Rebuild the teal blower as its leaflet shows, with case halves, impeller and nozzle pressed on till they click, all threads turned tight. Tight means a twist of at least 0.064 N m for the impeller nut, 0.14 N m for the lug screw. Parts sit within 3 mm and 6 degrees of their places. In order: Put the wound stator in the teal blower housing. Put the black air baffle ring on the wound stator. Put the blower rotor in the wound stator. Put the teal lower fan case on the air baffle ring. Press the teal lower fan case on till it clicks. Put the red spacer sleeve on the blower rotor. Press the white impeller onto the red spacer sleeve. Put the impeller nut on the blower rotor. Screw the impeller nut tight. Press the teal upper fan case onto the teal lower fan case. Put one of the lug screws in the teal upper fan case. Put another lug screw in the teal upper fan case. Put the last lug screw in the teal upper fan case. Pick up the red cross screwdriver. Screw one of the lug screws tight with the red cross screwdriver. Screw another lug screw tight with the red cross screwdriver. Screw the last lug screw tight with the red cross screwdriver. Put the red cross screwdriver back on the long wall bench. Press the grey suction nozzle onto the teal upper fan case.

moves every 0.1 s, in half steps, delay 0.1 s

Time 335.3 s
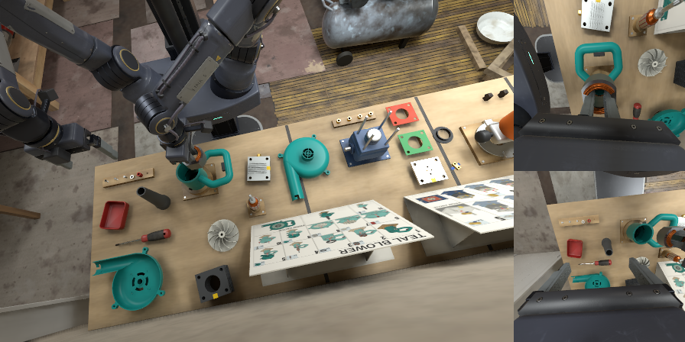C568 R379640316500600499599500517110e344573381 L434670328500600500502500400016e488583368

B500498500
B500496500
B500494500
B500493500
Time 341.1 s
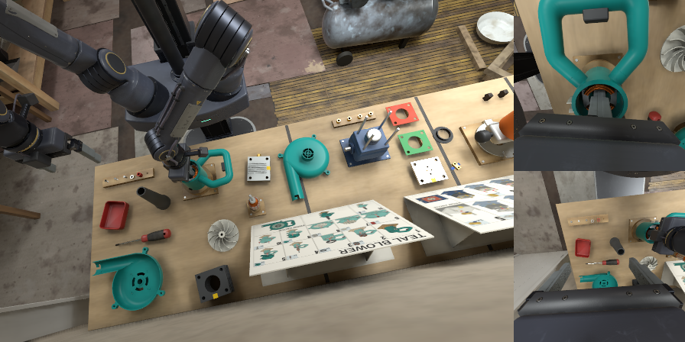C568 R368640314500600499599501517110e333573379 L422701326499600499503499400000e471593352

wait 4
L496504496
hold
hold
hold
L498482496
L496460496500500500510
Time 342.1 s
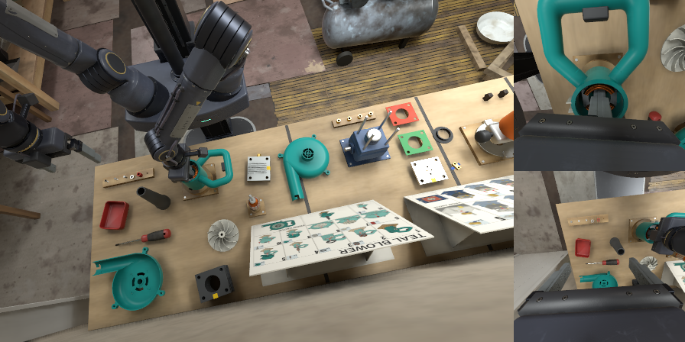C568 R368640314500600499599501517110e333573379 L422701326499600499503499400000e471593352

L498446496500500498508
L502442498
L522448508500498500500
L548462522
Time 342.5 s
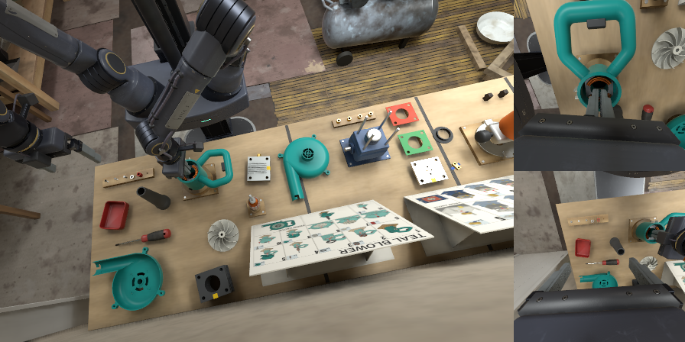C568 R368640314500600499599500517110e333573379 L422690326500600499503499400006e473589357

L572478534
L584492542502498500500
L592498546502496500500
L594498546
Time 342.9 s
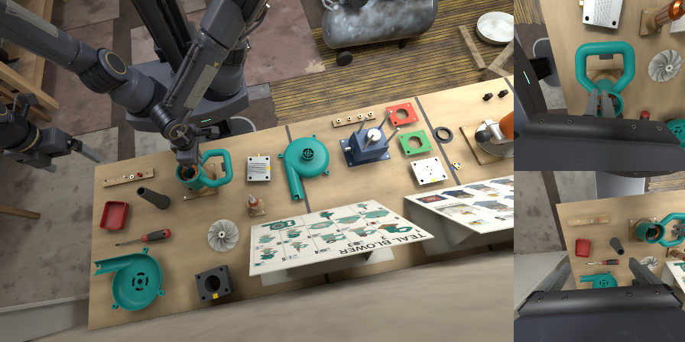C568 R368640314500600499599500517110e333573379 L436684333499600499504499400006e484582371

L592498546500498498500
L592496546
L594496546502498500500
L592498544502496500500
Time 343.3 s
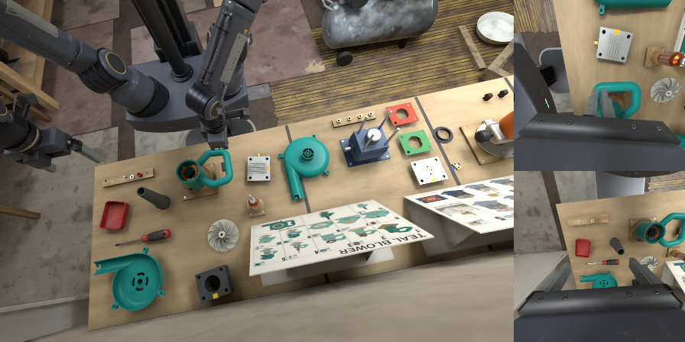C568 R368640314500600499599500517110e333573379 L457682344500600499506499400006e492577390

L590498544
L592498542500498498500
L594498540
L594498536502498498500
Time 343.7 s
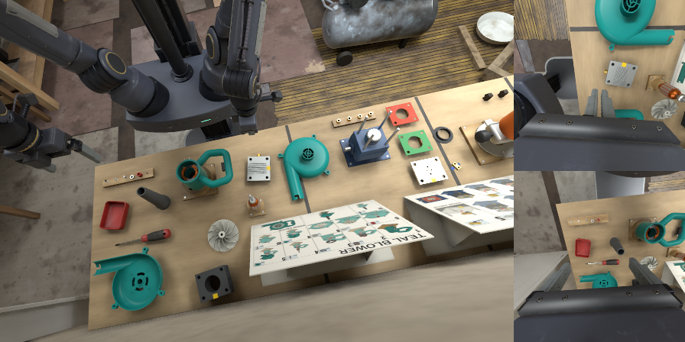C568 R368640314500600499599500517110e333573379 L478681355499600499508499400006e491574409

L598496532502496498500
L600496524
L604496518500498498500
L606498512500498500500
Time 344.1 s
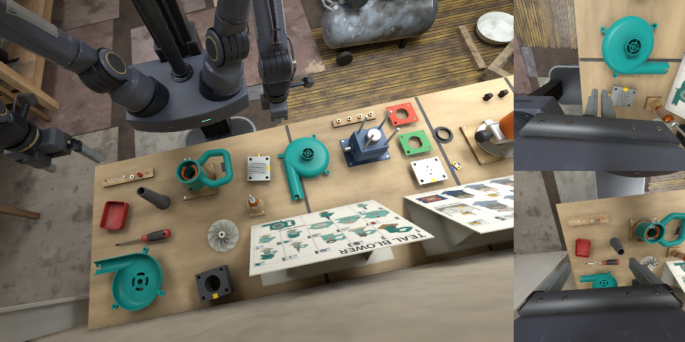C568 R368640314500600499599500517110e333573379 L500680362499600499510499401006e487573417

L604498508502496500500
L606498506
L604498506500498498500
L604498506500498498500
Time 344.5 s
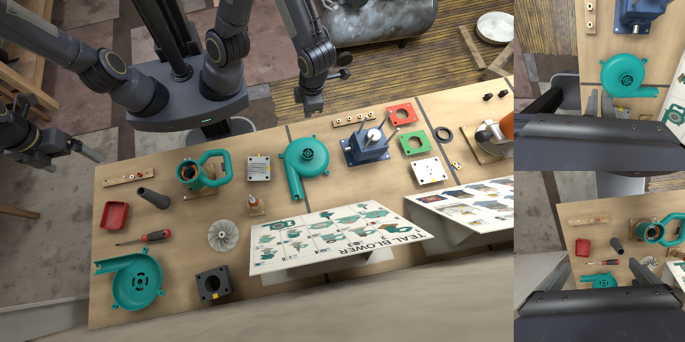C568 R368640314500600499599500517110e333573379 L523679365499600500512500401006e490574413

R498502496 L606496506502498498500
L604498506502498498500
L604498504500496498500
L604498506
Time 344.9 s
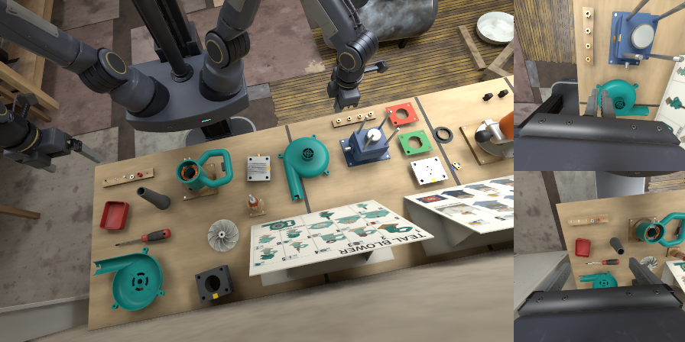C568 R368640314500600499599500517110e333573379 L547678367499600500514500401006e497577407

L604498506e550532486
L600498506500498500500
L590498506500496500500
L578498504
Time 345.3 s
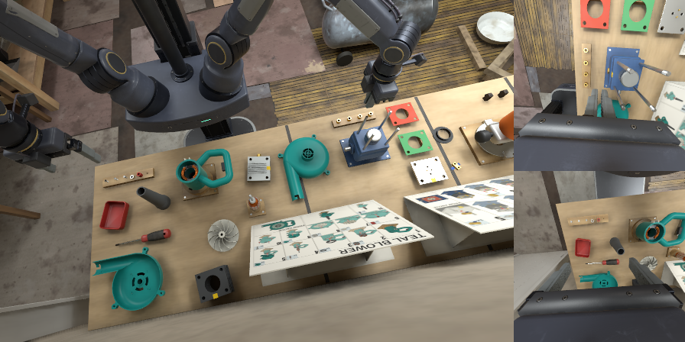C568 R368640314500600499599500517110e333573379 L570677369499600500516500401006e508584401

L562498502500498498500
L544500500
L522502498
hold
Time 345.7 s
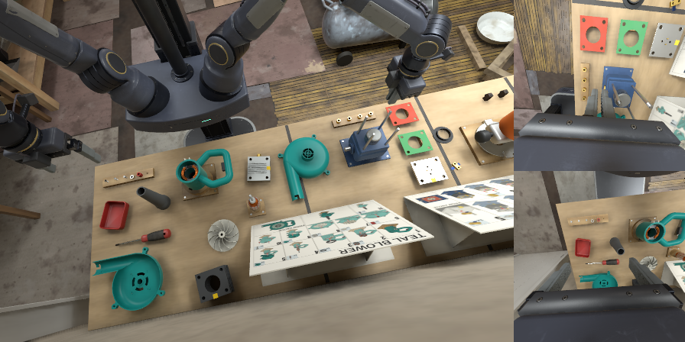C568 R368640314500600499599500517110e333573379 L585676371500600500517500401006e516591397

hold
hold
B500503500
B500513500
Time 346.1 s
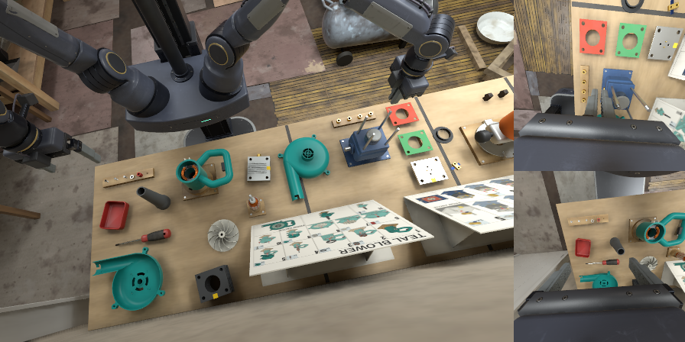C568 R368640314500600499599501517110e333573379 L585676371500600500517500401006e516592397

B500527500
B500541499
B502551498
B503560498
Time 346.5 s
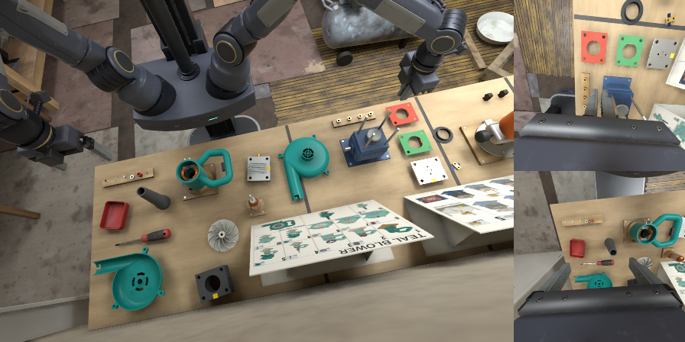C568 R378640316500600499598500517110e343573381 L595676374500600500518500402006e526593400

B502562499
B500561502
B499554502
B498547501
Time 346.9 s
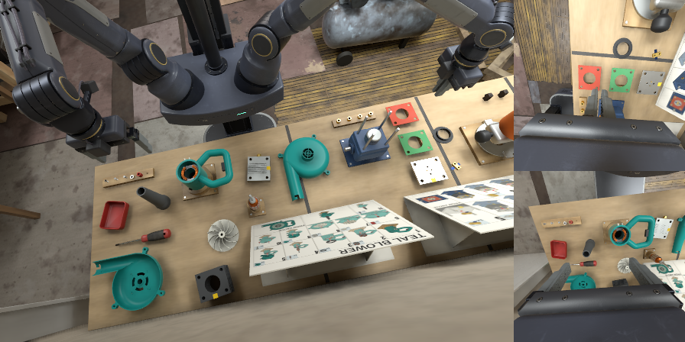C568 R405640319499600499599501517110e369573385 L622677376500600500517500401006e552592403

B498536501
B498523500
B499510501
hold
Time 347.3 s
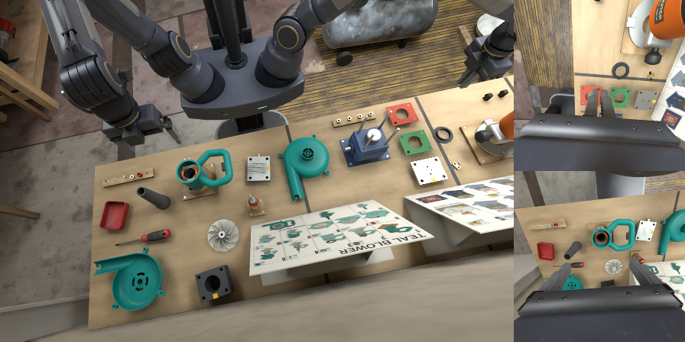C568 R421639325500600499599501517110e386574388 L638676381500600499517499402006e569592406

hold
hold
hold
hold
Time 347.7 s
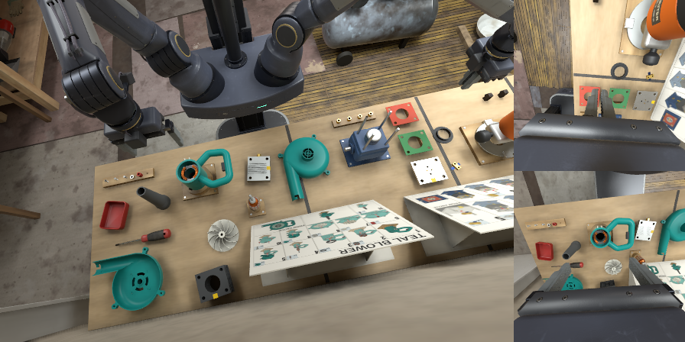C568 R421640323499600500599501517110e387574385 L638676380500600500517500401006e571594405

hold
hold
R496504496 L498516488500498500500
L500532478500496500500
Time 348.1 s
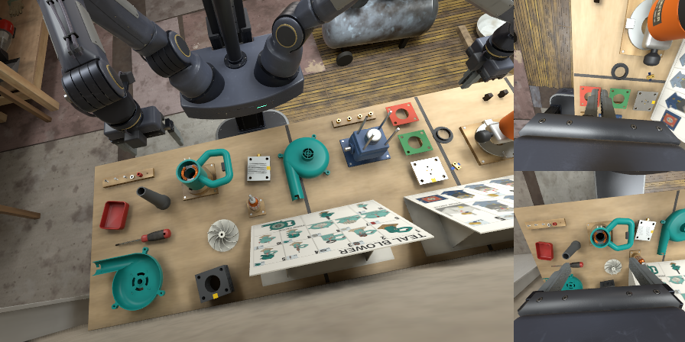C568 R421640323500600499598501517110e387574385 L638676380500600500517500402006e571594405

L500548472500494500500
R500502496 L502558466500492500500
L504570460502490500500
L506578454502490500500
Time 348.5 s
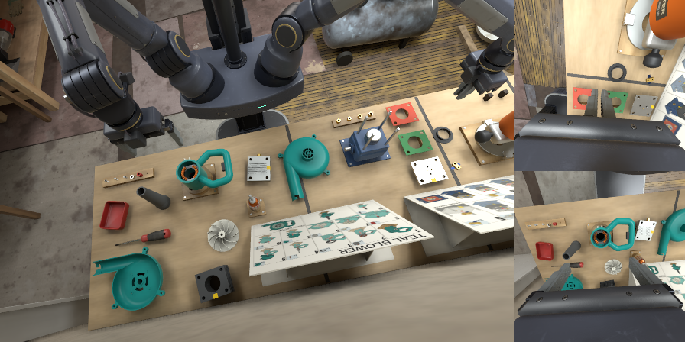C568 R421640323500600499599501517110e386574385 L638686375500600499522499402006e573598401

L506582454500490500500
L508580458500488500500
L512570464500490500500
L512560470500492500500
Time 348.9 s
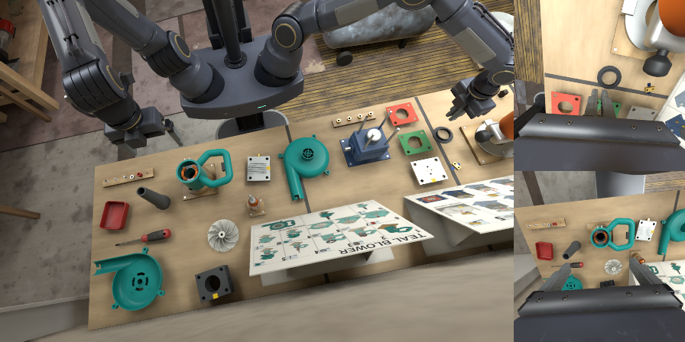C568 R421640323500600499599501517110e386574385 L640703366500600500530500405006e579609393

L514548478500494498500
L514536484500496498500
L508520492
hold
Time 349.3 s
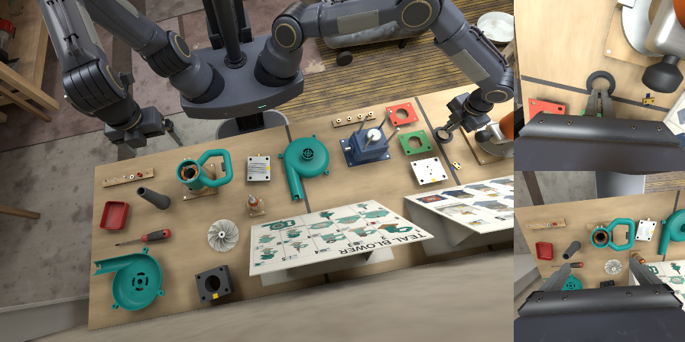C568 R421640323500600499599501517110e386574385 L643713361500600500534500406006e582618389

hold
hold
hold
hold
L504502496
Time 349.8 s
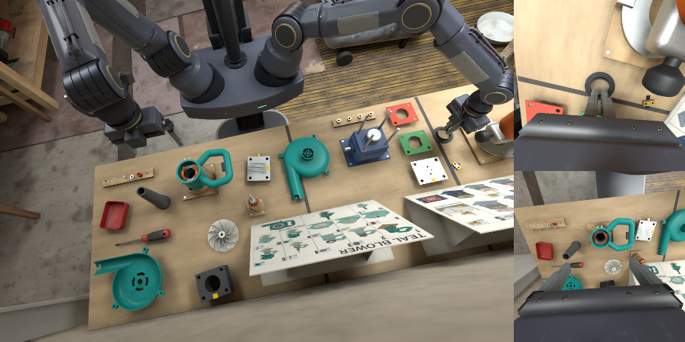C568 R421640323500600499599501517110e386574385 L643714361500600500534500406006e582619389

L506502498
hold
hold
L500502496
hold
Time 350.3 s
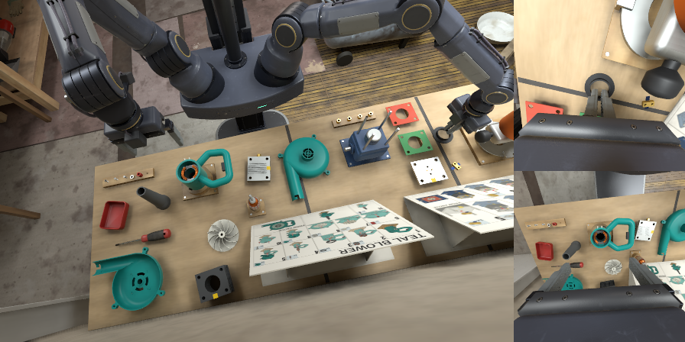C568 R421640323500600499599501517110e386574385 L643714361500600500534500406006e583620389

hold
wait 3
L500520496500498502500
L500536496
L500538498
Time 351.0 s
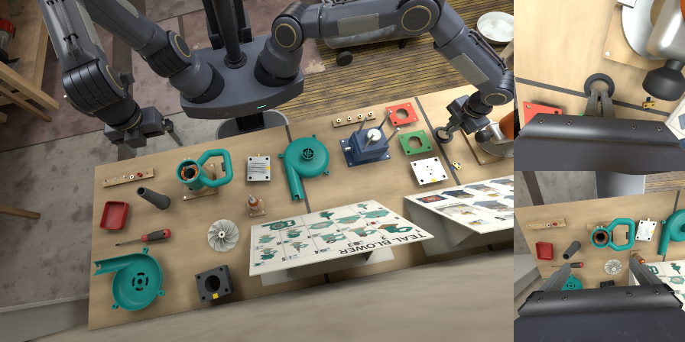C568 R421640323500600499599501517110e386574385 L643716361500600500535500406006e583620389

L500528498498500500515
L500518496
hold
hold
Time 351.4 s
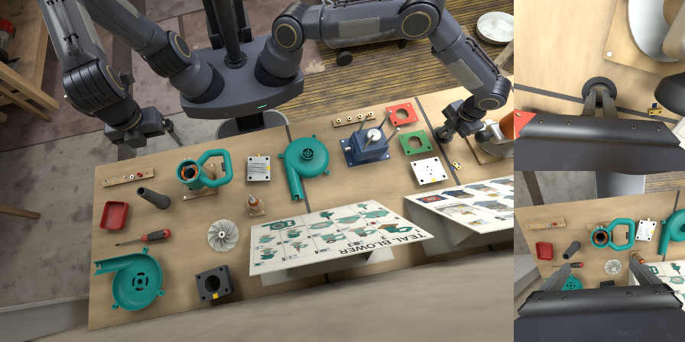C568 R421640323500600499599501517110e386574385 L643721361500600499535499406017e584624388

hold
hold
L500482500
L496458500502504500500
L490436502500510500500
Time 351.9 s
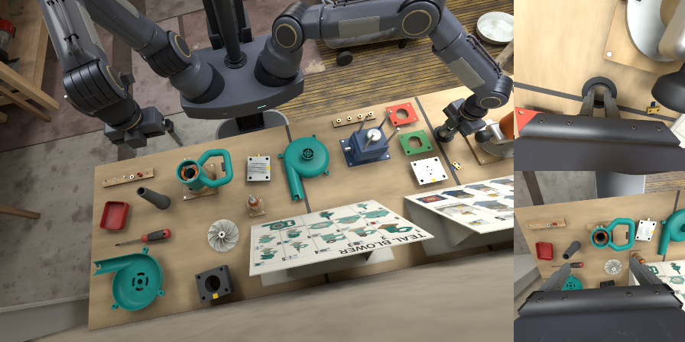C568 R421640323500600499599501517110e386574385 L643718361500600499535499406017e584623389

L482422504500516500500
L476408510500520500500
L468408510500522500500
L448416512500522502500
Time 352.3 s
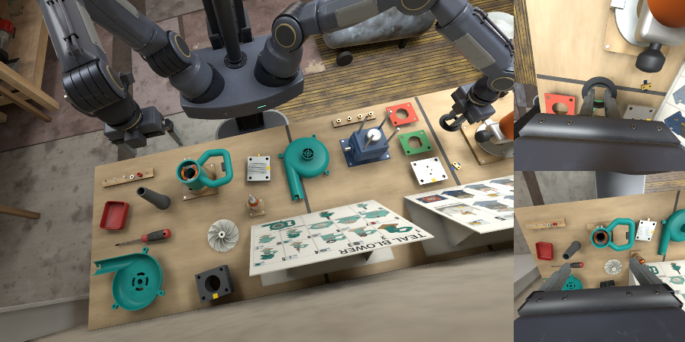C568 R421640323500600499599501517110e386574385 L639700363500600499523499403017e579610393

L428428512502524502500
L414452514502522500500
L400472516500522500500
L396490514500522502500
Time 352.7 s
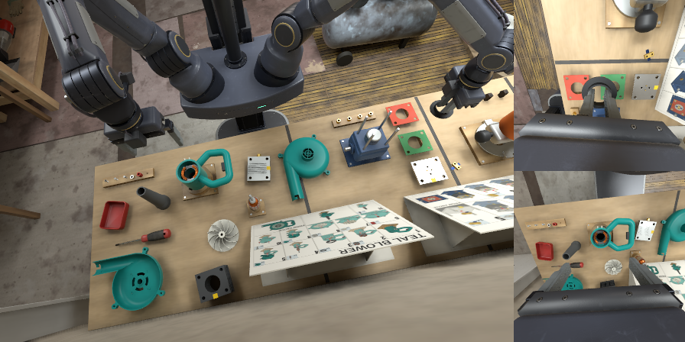C568 R421640323500600499599501517110e386574385 L622686367500600499506499400017e568593401

L392494514500524502500
L392498514502524502500
L392498514502522502500
L392498514500522500500
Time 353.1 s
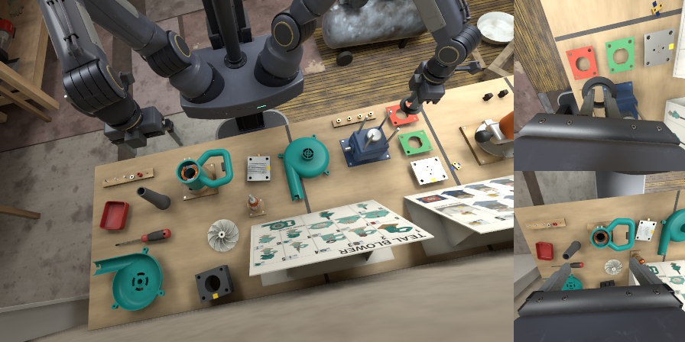C568 R421640323499600499599501517110e386574385 L599684371500600499488499401017e557582410

L392496514500522500500
L392496514502522502500
L394498512502522502500
L394498512500522502500
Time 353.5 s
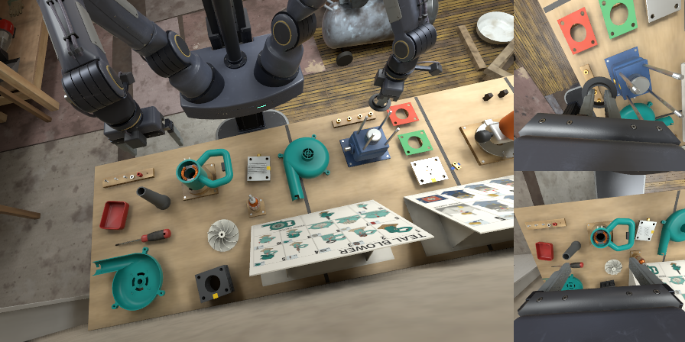C568 R421640323500600499599501517110e386574385 L576683375500600499471499404017e547576419

L394498512500522502500
L392498510502524502500
L390498506502524502500
L394496494502522500500
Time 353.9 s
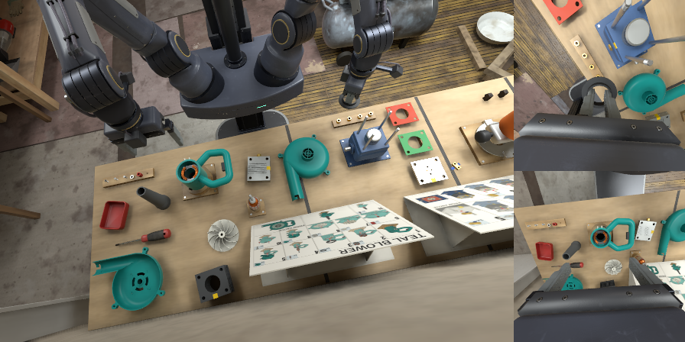C568 R421640323500600499599501517110e386574385 L552682378499600499455499411018e539573427

L396496478502522500500
L398496462502522502500
L406498450500522502500
L408496438500522500500
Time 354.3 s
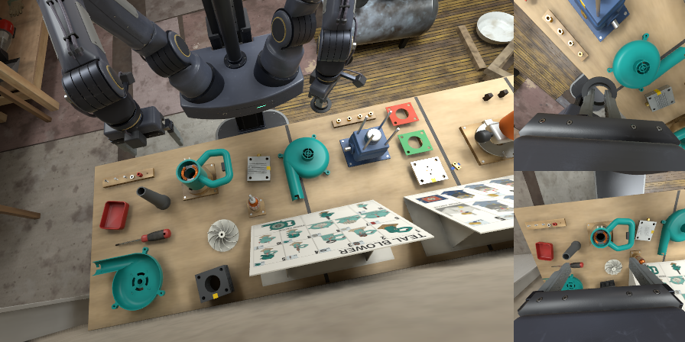C568 R421640323500600499599501517110e387574385 L530680373499600499440499420018e540573426

L410494432502522500500
L410494430500524502500
L410494430500524502500
L408494432500522502500
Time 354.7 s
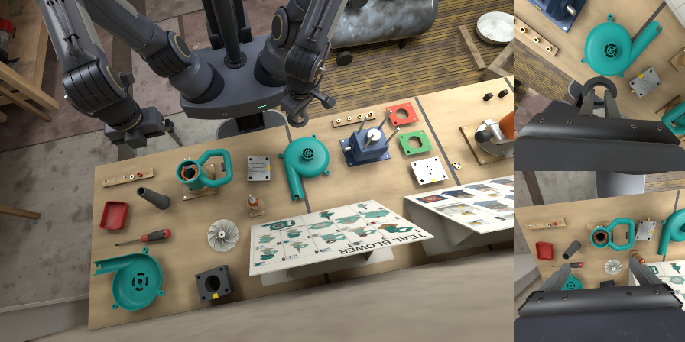C568 R421640323499600499599501517110e386574385 L510679360499600500427499431018e545576408

L410494432500522502500
L408494432498524500500
L410494434498522500500
L420494440500520502500
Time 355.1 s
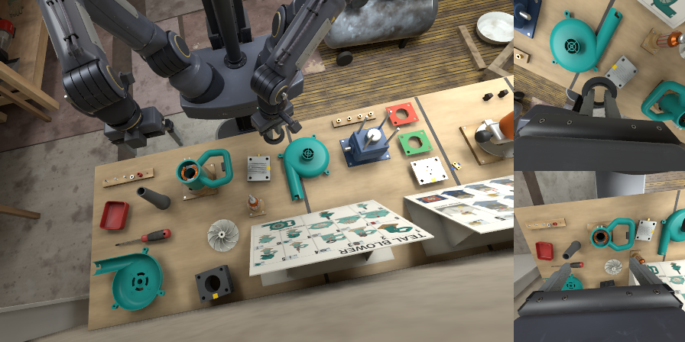C568 R421640323500600499599501517110e386574385 L491677346500600500417500445018e542581386

L428494446500518502500
L444496458500514502500
L456498468500510500500
L476500482
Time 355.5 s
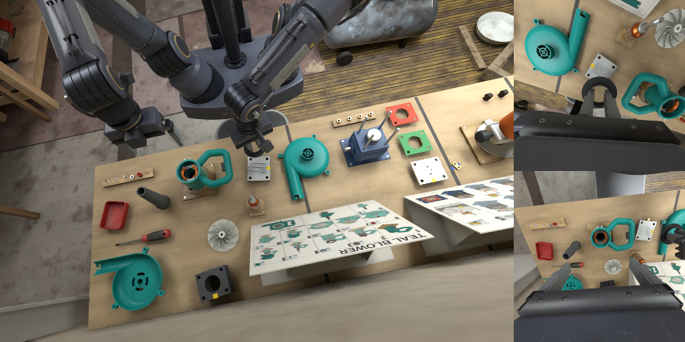C568 R421640323500600499599501517110e386574385 L478676336499600500410499455018e535587372

L490502492498502502500
hold
L498500496500500500500
hold
